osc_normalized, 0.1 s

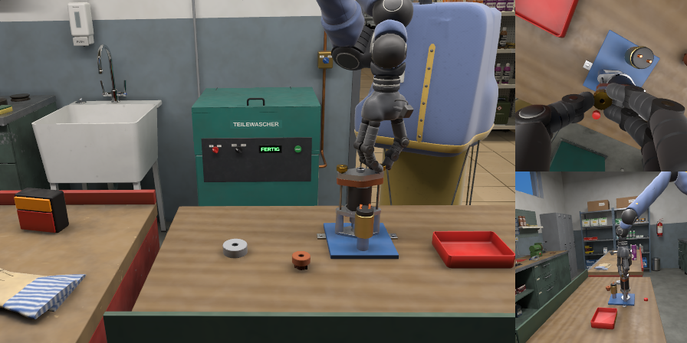R 640 85 204, 0 0 -100, 82 -57 0, 12, tips 0 -20 176, 15 16 177, -15 15 177. Base. Camera 1693 437 578, -78 -53 -34, -56 83 -2

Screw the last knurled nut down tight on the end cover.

[0.000, 0.000, 0.000, 0.001, 0.004, -0.301, 1.00, 0.000, 0.000, 0.000, 0.000, 0.000, 0.000, 0.000, 0.000, 0.000, 0.000, 0.000, 0.000]
